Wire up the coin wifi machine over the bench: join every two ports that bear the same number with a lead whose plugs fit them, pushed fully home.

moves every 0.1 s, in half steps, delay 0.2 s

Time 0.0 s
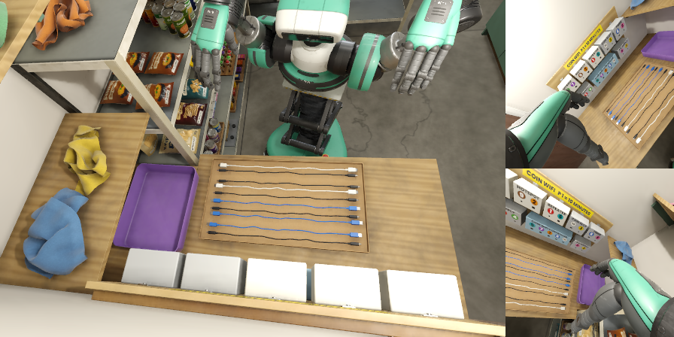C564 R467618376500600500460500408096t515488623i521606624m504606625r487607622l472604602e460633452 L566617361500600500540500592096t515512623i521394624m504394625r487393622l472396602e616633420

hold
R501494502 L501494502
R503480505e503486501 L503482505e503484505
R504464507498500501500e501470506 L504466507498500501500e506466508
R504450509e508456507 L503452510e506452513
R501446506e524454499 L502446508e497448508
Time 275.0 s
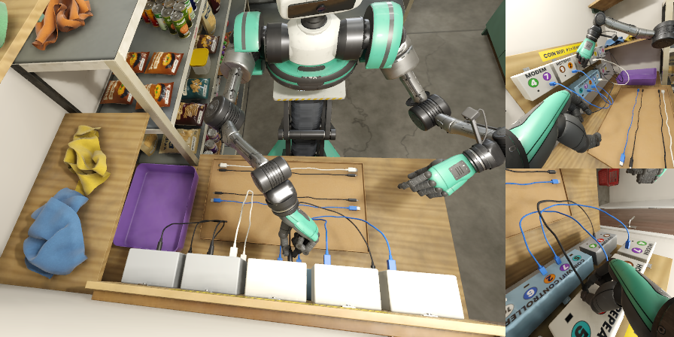C564 R500664272469565431592539495000t519538624i519559626m507545562r490543556l478541551e457658368 L581680320450586511571534561025t515481624i515426625m506457574r490459566l478460559e621703389

Rt502510497
hold
Rt502510497i501490497
Rt502509497i501491497
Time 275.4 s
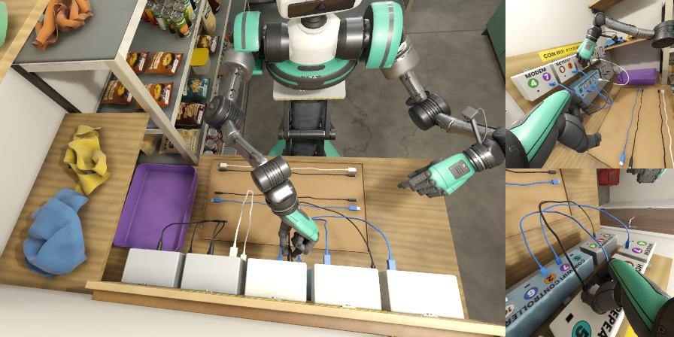C564 R500664272469565431592539495000t518537624i516559625m507545562r490543556l478541551e457658368 L581680320450586511571534561025t515481624i515426625m506457574r490459566l478460559e621703389

R498498496t502513495i502488496m500500501
R497500495t503523490i504478491m500500502r499500501l501500501
R496500493t505532483i507468483
R495502489i507467483m500500501
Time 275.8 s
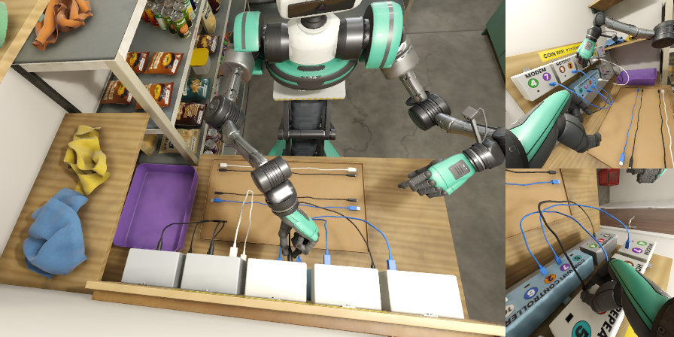C564 R501664272469565431592539495000t519538624i516559625m507545563r490543556l478541551e457658368 L581680320450586511571534561025t515481624i515426625m506457574r490459566l478460559e621703389

R493502486m500500499r500500499l500500499
R490502480t502530485
R487504478t500529485
R485504478
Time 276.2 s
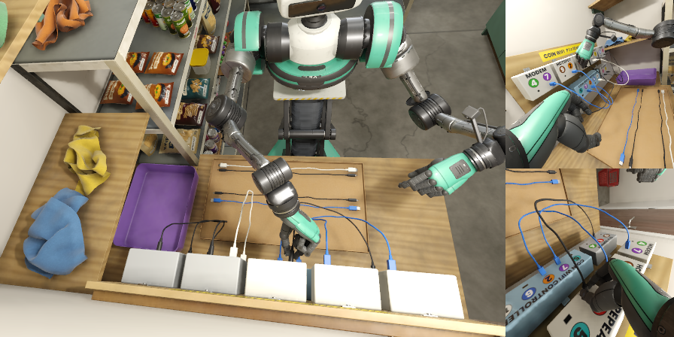C564 R501664271469565431592539496000t523541623i516559625m507545564r490543556l478541551e458657368 L581680320450586511571534561025t515481624i515426625m506457574r490459566l478460559e621703389

Rt496526487
R486502494
R489500505
R489502505t494524487i507466482
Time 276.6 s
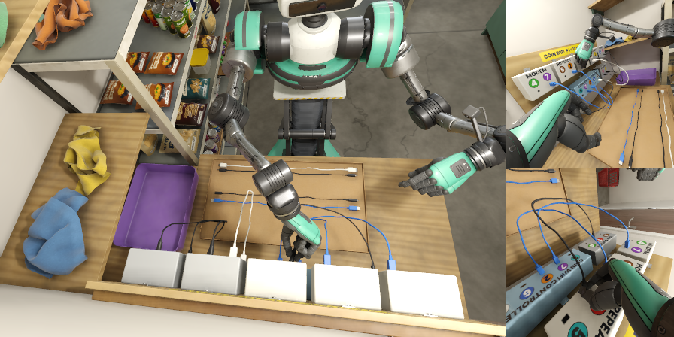C564 R502664270469565431592539496000t527543622i516560626m507545563r490543556l478541551e460656368 L581680321450586511571535561025t515481624i515426625m506457574r490459566l478460559e621703389

hold
hold
hold
hold
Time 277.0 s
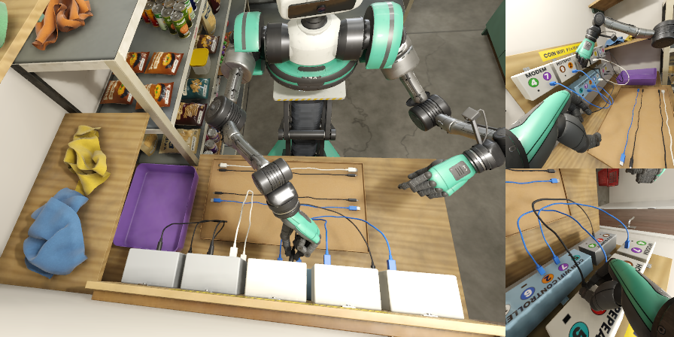C564 R501664271469565430592539496000t525542623i516560626m507545563r490543556l478541551e458657368 L581680320450586511571534561025t515481624i515426625m506457574r490459566l478460559e621703389

hold
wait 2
Rt494520491i505472487
R493500499t493515494i504476490e493494504
Rt493511496i504480492
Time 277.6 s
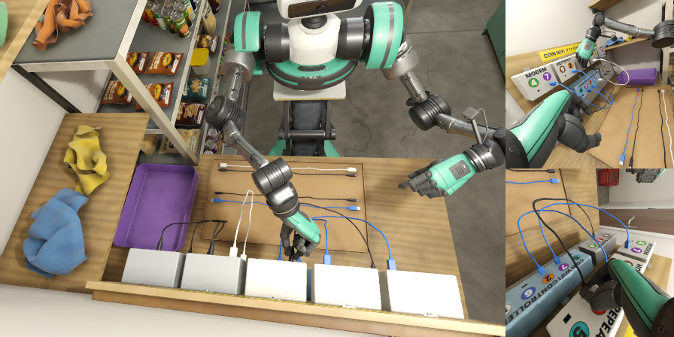C564 R501664271469565430592539496000t524542623i516560626m507545563r490543556l478541551e458657368 L581680320450586511571534561025t515481624i515426625m506457574r490459566l478460559e621703389

Rt493509496i502482493
Rt494509496i499484494
Rt496509497i499486495
Rt498509497i500487496
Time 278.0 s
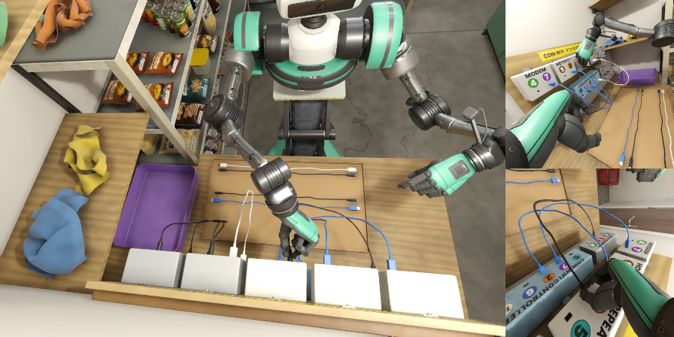C564 R500664271469565431592539495000t521539624i518560626m507545563r490543556l478541551e457656368 L581680320450586511571534561025t515481624i515426625m506457574r490459566l478460559e621703389

Rt499508497i501489496
Ri502490497
R501500497t500506498i501492497
R502500499t500502500i500497500
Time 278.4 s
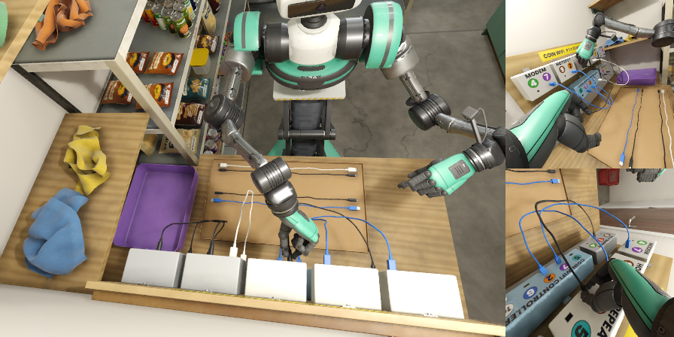C564 R500664272469565431592539495000t519538624i516559626m507545563r490543556l478541551e457656368 L581680320450586511571534561025t515481624i515426625m506457574r490459566l478460559e621703389

R504502500t500499500i500501500
Ri500501500
R503502501t500498500i500502500
R502504513t499498500i499503500
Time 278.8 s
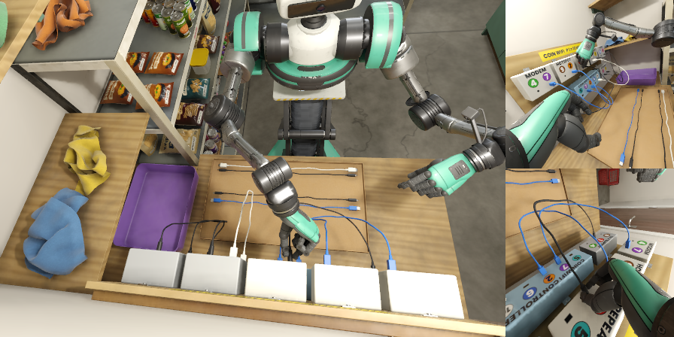C564 R501664272468565431592539495001t519536624i516560626m507545563r490543556l478541551e457657368 L581680320450586511571534561025t515481624i515426625m506457574r490459566l478460559e621703389

R503504523t499496500i499504500
R502504530
R502504530t500498500
R500504518t499498500m500500502r500498503l501498502
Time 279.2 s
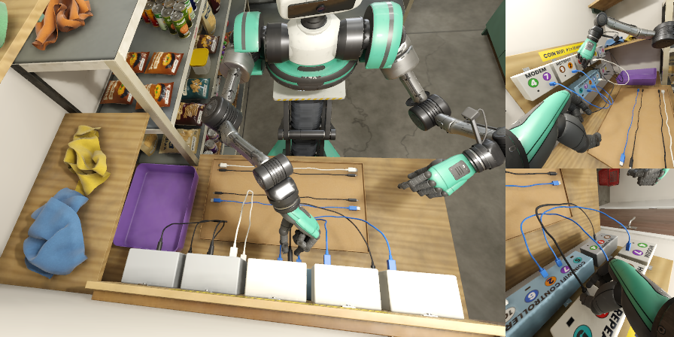C564 R501665275468565431592539495006t518533624i515563626m507545563r490543556l478541551e455658369 L581680320450586511571534561025t515481624i515426625m506457574r490459566l478460559e621703389

R501500506t498498500m500499507r500498506l501498505
Rm500499505r500499505l501498505
Rt498499500m500498505r500500503
R500500500m500499504r500500502l500500502
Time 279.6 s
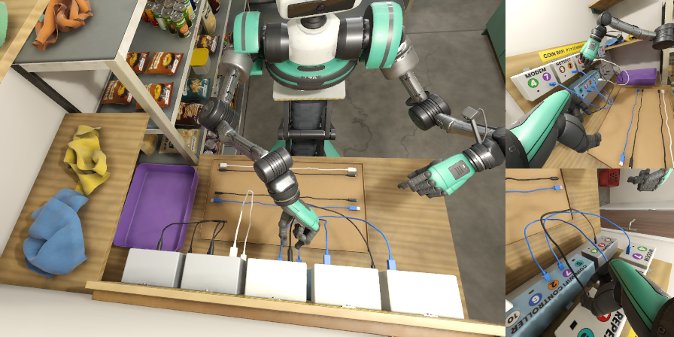C564 R502666278468565431592539495009t517531624i515565626m507544567r490541560l479539554e452661369 L581680320450586511571534561025t515481624i515426625m506457574r490459566l478460559e621703389

Rr500500502l500500502
Rt499502500i501495499m499501504r500499504l500500503
R498502501t499504501i501494500
R496502502
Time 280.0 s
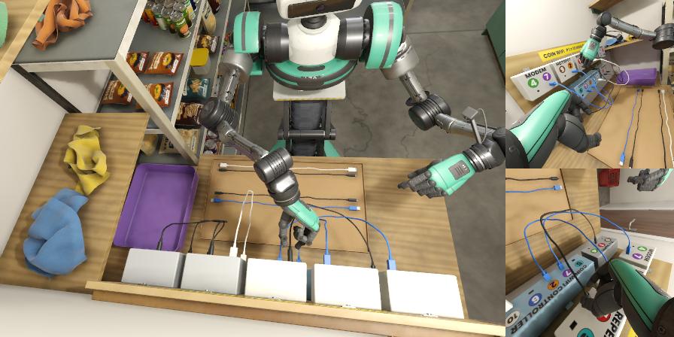C564 R502666278468565431592539495008t516530624i515565626m507542572r490541563l478539557e452660369 L581680320450586511571534561025t515481624i515426625m506457574r490459566l478460559e621703389

R497502499t500500499i500499500r500500501
R498500496t501506498i501493498r500501500
R499498494t500502500i500499500
R501496493
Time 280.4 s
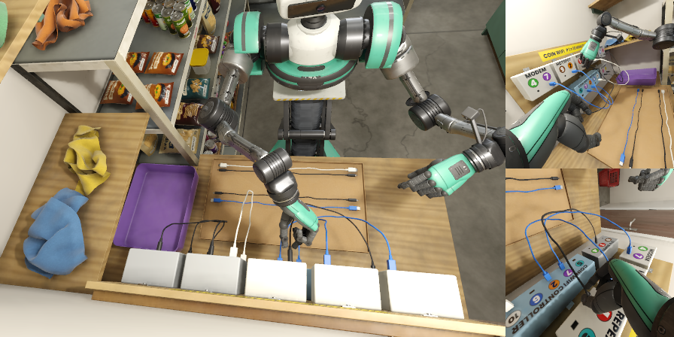C564 R501666278468565431592539495003t515533624i516559626m506543574r490540566l478539559e451661370 L581680320450586511571534561025t515481624i515426625m506457574r490459566l478460559e621703389

R500498496r500500501
hold
hold
Rt500504500i500497500
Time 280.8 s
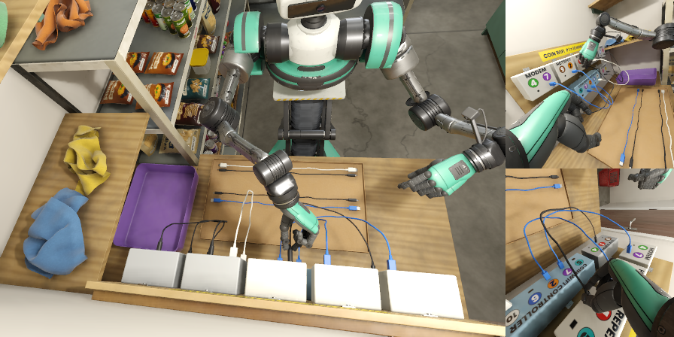C564 R501666277468565431592539495000t515535625i516558626m506543574r490541566l478539559e452660369 L581680320450586511571534561025t515481624i515426625m506457574r490459566l478460559e621703389

Rt500506500i500495500
Rt500506500i501494500
Rt500504498i501496498
Rt501510496i502490496m500500498r500500498l501500499
Rt502519493i503481493m500500497r500500497l501500497
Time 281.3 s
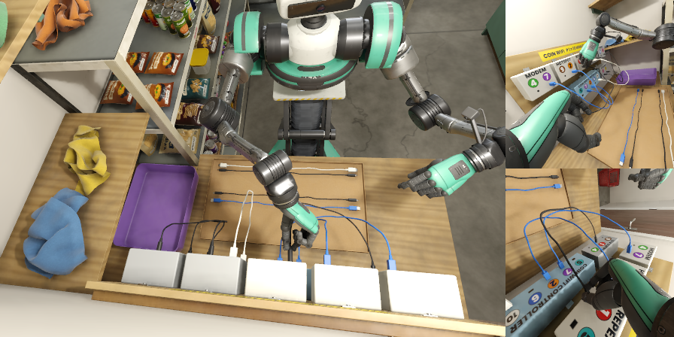C564 R501666277468565431592539495000t515538625i516556627m506543574r490540566l478539559e452660369 L581680320450586511571534561025t515481624i515426625m506457574r490459566l478460559e621703389

R500498500t502520493i503480493
R504494503m500500497r500500497
R504490503m501500497r500500497l501501497
R502494499m501500497
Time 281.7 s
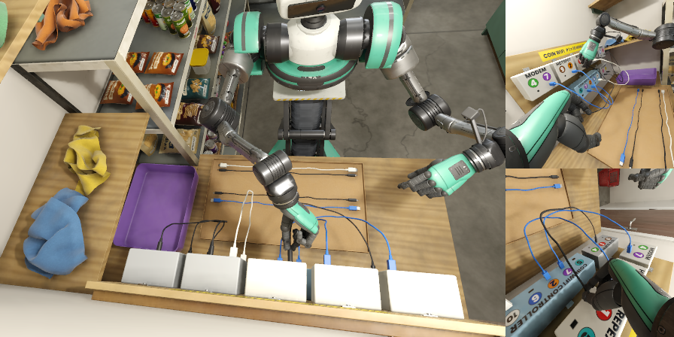C564 R501666277468565431592539495000t515539625i517555626m506543571r490540564l479539557e452660369 L581680320450586511571534561025t515481624i515426625m506457574r490459566l478460559e621703389

R500498496m500500497r500500497
Rm500500497r500500497l500500498
hold
Rm500500497r500501497l500500498
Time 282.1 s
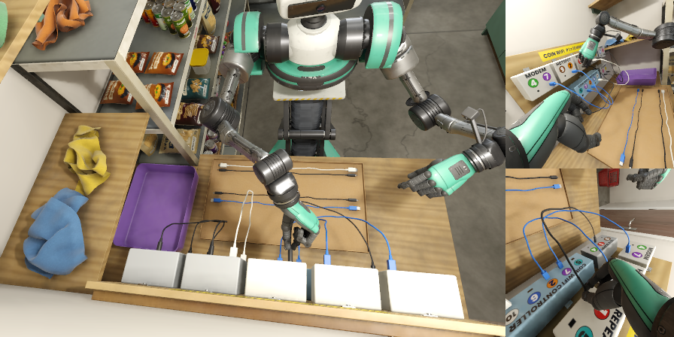C564 R501665277468565431592539495000t516539625i518555627m507543568r490540561l479540554e453659369 L581680320450586511571534561025t515481624i515426625m506457574r490459566l478460559e621703389

hold
hold
R501498497t501520493i502480492m500501499r499501499l500501499
R500496496
R499498494
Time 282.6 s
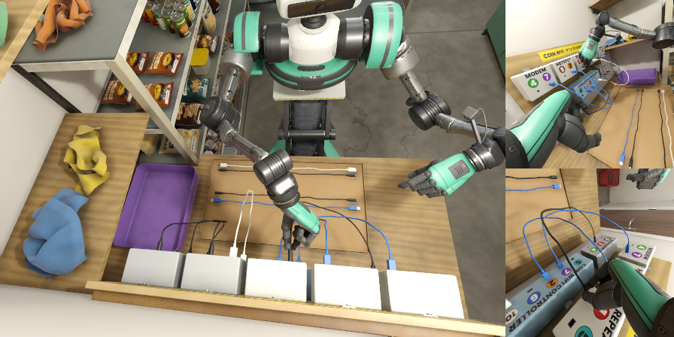C564 R501665277468565431592539495000t516539625i518555627m506544564r490541557l479540552e453659369 L581680320450586511571534561025t515481624i515426625m506457574r490459566l478460559e621703389

R497500490m500501499r500501499l500501500
R496502487
R495504485
R495504485
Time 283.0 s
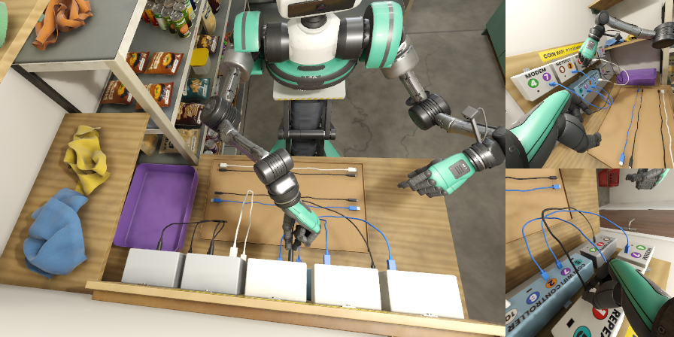C564 R502664277469565431592539495000t516539625i516555626m506545563r490542556l478541551e454659369 L581680320450586511571534561025t515481624i515426625m506457574r490459566l478460559e621703389

hold
hold
R491502487t500521492i504478491r500501500
R490502485
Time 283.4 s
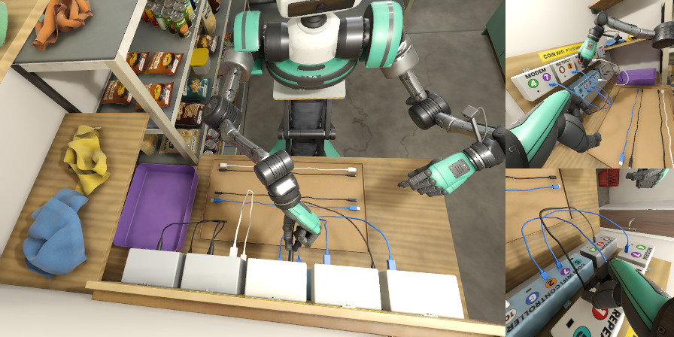C564 R502664276469565431592539495000t517540625i516555627m506545562r490542556l478542551e454659369 L581680321450586511571534561025t515481624i515426625m506457574r490459566l478460559e621703389

R489502478
R490504476
hold
R489504478
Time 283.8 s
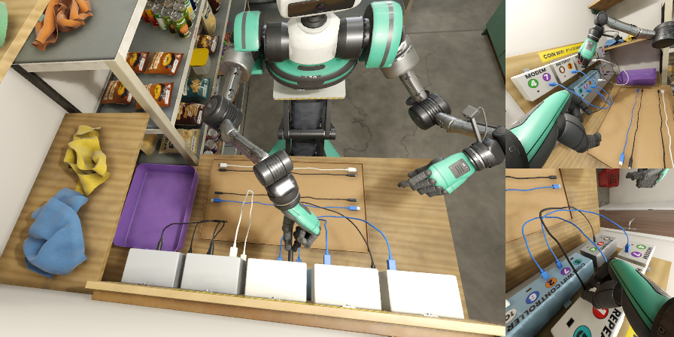C564 R502664276469565431592539496000t518540625i517555627m506545562r490543556l478542551e455658369 L581680321450586511571534561025t515481624i515426625m506457574r490459566l478460559e621703389

hold
Rt498519493i503480492
Rt497513496i502485495m500500501
Rt497510497i502489497m500499503r500499502l501499502
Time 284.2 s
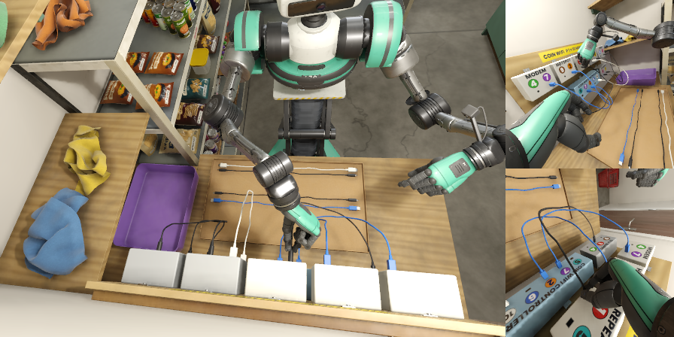C564 R502664275469566431592539496000t519540625i517555627m506545562r490543556l478542551e455658369 L581679321450586510571534561025t515481624i515426625m506457574r490459566l478460559e621703389

Rm500499504r500498503l501499503
Rt497511496i501487496m500499504r500498503
Rt497513495i501486495
R491504482t498514495i502485495
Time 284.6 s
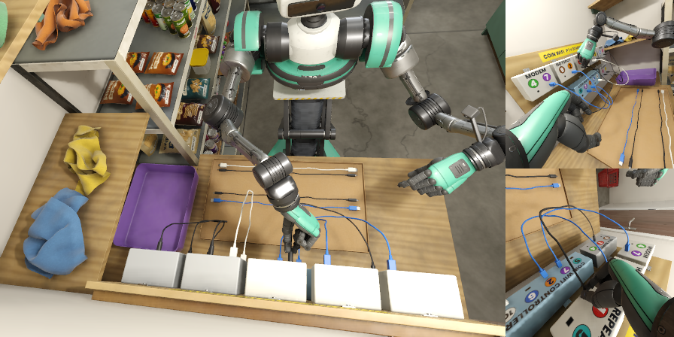C564 R501664275469565431592539496000t518540625i517556627m506544565r490542558l479541553e455658369 L581680321450586511571534561025t515481624i515426625m506457574r490459566l478460559e621703389

R491500482
R490500480t498513496i502487496
R491504478t498513496i501485495
Rt498514495i501484494r500501500
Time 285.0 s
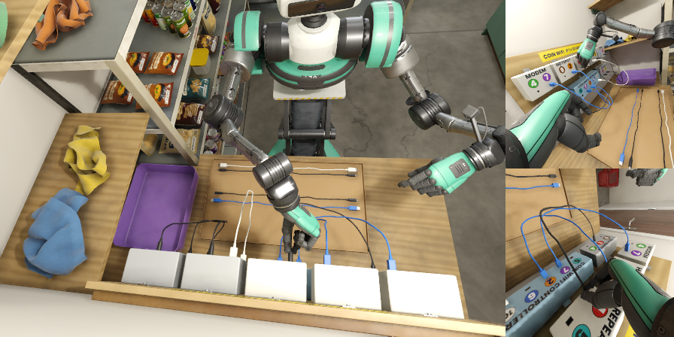C564 R501664274469565431592539496000t518539625i517556627m506544567r490541560l479541554e456658368 L581680321450586511571534561025t515481624i515426625m506457574r490459566l478460559e621703389

Rt497513496i501487496m500500499
Rt497512496i501489496m500500501
R488506479
Rr500499501l500500501 Lt500499500i500503500
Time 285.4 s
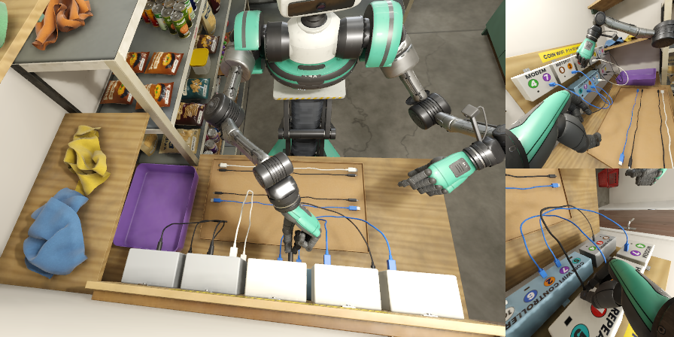C564 R502664274469565431592539496000t519539626i516555626m506544567r490542560l479541554e456657368 L581679321450586510571535561025t515481624i515426625m506457574r490459566l478460559e621703389

R490504485t497507497i501495498m500500502r500500502l500500502 Lt500496500i500505500
R494502492t497497499i500506500m500500504r500498503l501499504 Li500505500
R496500497t496489499i498517501m500500505r500498504l500499504 Lt500495500i500504500
R497498499t496488499i498516499m500500504l500498503 Lt500497499i501504499
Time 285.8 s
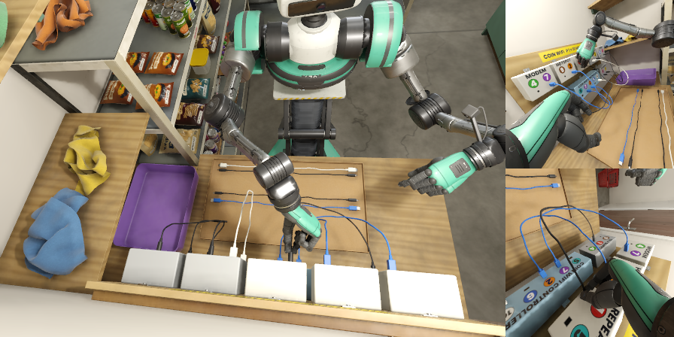C564 R502664274469565431592539496000t519538626i516553626m506544569r490541561l479541555e456657368 L581680321450586510571534561023t515480624i515428626m506457574r490459566l478460559e621703389

R499500503t497489499i498515497r500500502l500500502 Lt500499500i500501500
R503498505t500495500i500505498r500500502l500500501 Lt500498499i500503499
R504492509i500501500r500501501 Lt500493499i500507499m500500498r500500498l501500499
R507486510i500498501r500501501 Lt499500500i500499500m500500501r500501500l501501500
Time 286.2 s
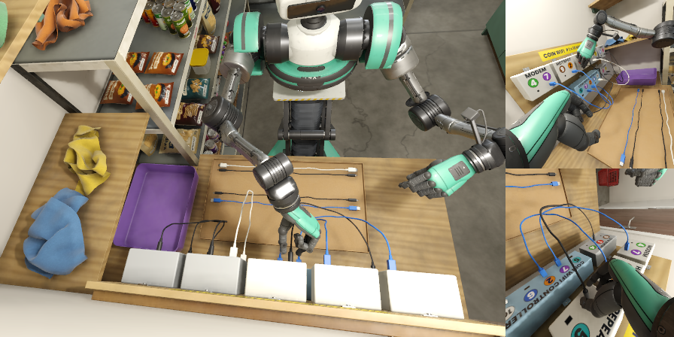C564 R502664274468565431592539495015t515526624i515568625m506544574r490539565l479539559e455658368 L580680320450586511571534561016t516475624i516432625m506457574r490459566l478460559e621703389

R503482519499500498500 L500502500t500499500i500501500m500500501
R500480531496502497500 L498506501498498496500t499503501i499496501r500500501
R499492547490506489500 L495522507494494492500t500502501
R501506560484512481500 L488538512491488487500
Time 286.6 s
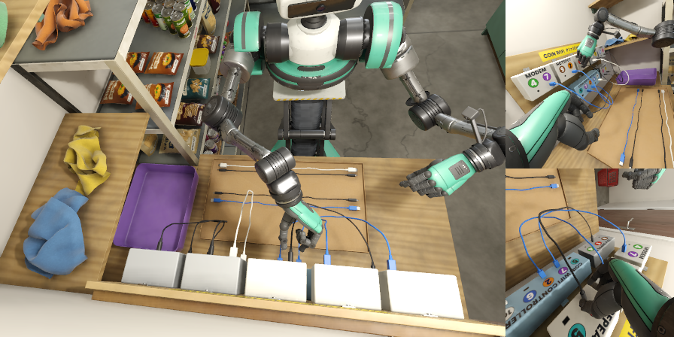C564 R503661277469565431592539495017t515525625i515569626m506544574r490540566l478539560e454658369 L581680320450586511571534561013t515473624i516434625m506457574r490460566l479461559e621703389

R502524562481518476500 L485550514488484481500i500499500
R505536555480520474500 L485556514488482479500
R509544549481522476500 L485562514488480479500
R511542548487526478500 L484564512489480478500
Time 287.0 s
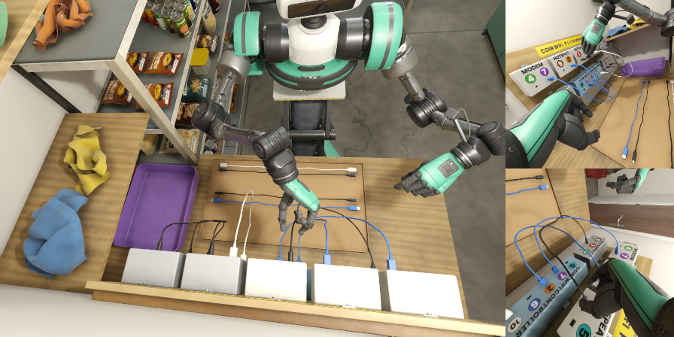C564 R503662288470561426595527484017t515525625i515569626m506544574r490541566l478539560e442667373 L579688321457590502570531565016t515475625i515432626m506457574r490460566l479461559e622708396

R511538550491528478500 L481566512490480476500
R510534551494532479500 L481566512491482478500
R508530552501534479500 L479566512491482478500
R507524550506534481500 L479564512494482479500
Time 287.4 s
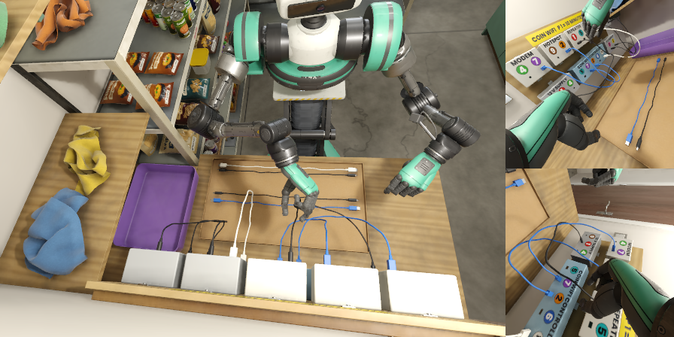C564 R505671298467559426593507465017t515525625i515569626m506544574r490541566l478539560e435679379 L576701324473596489564526572016t515475625i515432625m506457574r490460566l479461559e623714407

R503520547510532484500 L479560512494482479500
R501518547513530482500e513508496 L481558512494484479500
R498514546516530483500e513504496 L480556514496484478500
R494512546521528483500 L481554516496484479500t500496500i500502500e483514524
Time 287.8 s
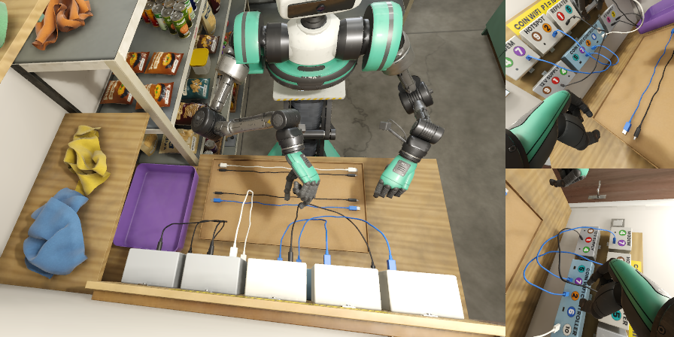C564 R505677309459566436582496443017t515525625i515569626m506544574r490541566l478539560e437685381 L573715326491598482558520579016t515475625i515432625m506457574r490460566l479461559e622717416

R490510543522526482500 L482548518496484479500t500493500i500505500
R486510543524524481500 L483546520496484479500i500505500
R482508540526520480500 L483542520496484479500t500495500i500505500
R478508537527518478500 L483538524498484479500t500496499i500503499
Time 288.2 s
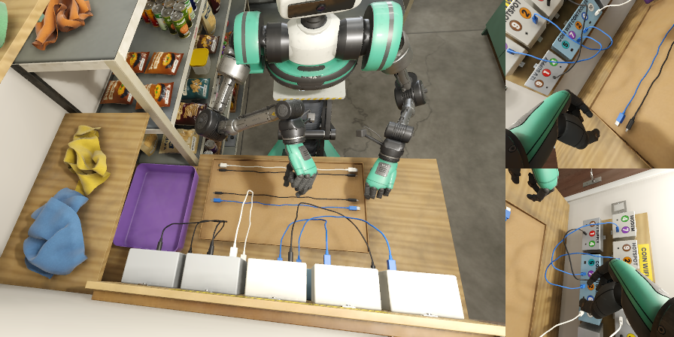C564 R504680320458579455568495427017t515525625i515569626m506544574r490541566l478539560e439687380 L569727329508597479551514585012t515472625i515433626m506457574r490460566l479461559e620720422

R473510536527516478500e479502512 L483534529497482477500t500492498i501508498m500500498r500500498l500499499
R469512536527514478500e458486519 L484532530497482477500t500498499i500502499m499500500r499500500l500499500
R463514534526512476500e443482528 L484530535498484479500t501495499i501505499m500500499r500500499l500500499
R461518533526512471500e436486538 L486526538497484477500t501493498i501507498m500500497r500500497l500500498
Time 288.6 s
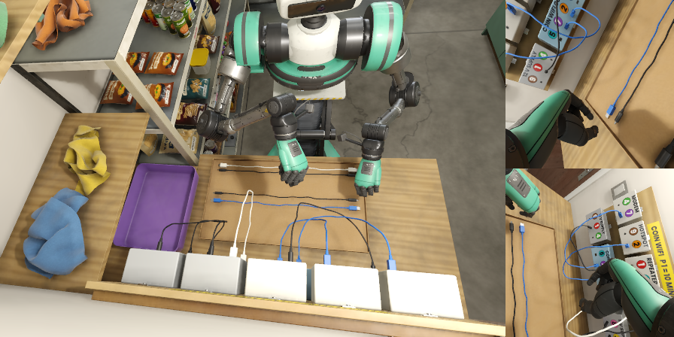C564 R500683329467591477558500418017t515525625i515569626m506544574r490541566l478539560e438689382 L566735334526594479542508590002t515465624i516440625m506457574r490460566l479461559e616723425

R458524532523510471500e439504553 L486524545497482477500t501491497i502509497
R455530531522510469500e447522564 L486522549499480476500t499506502i499495502m500500502r500500502l500500502
R452538530520510468500 L487518555498480474500t499508502m500500502r500500502l500500502
R447548528517510467500 L489518559498480474500m500500502r500500502
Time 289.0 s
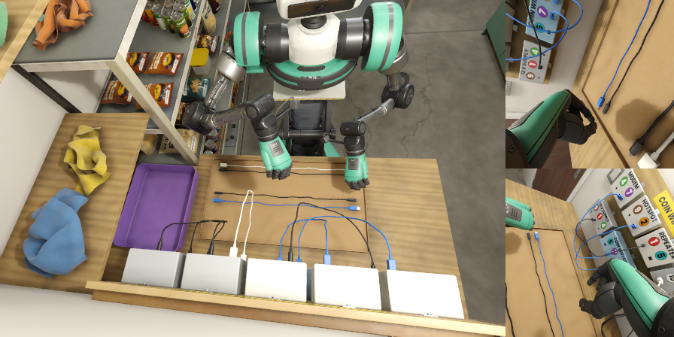C564 R492687337485599496551505414017t515525625i515569626m506544574r490541566l478539560e425687390 L564741343544588482532504595000t516459622i517447623m506457571r490460563l479461557e611726427

R446554527512508465500 L489518563498478474500m500500501r500500501l500500501
R498498501500500500500 L497498499500500500500
hold
L504492480
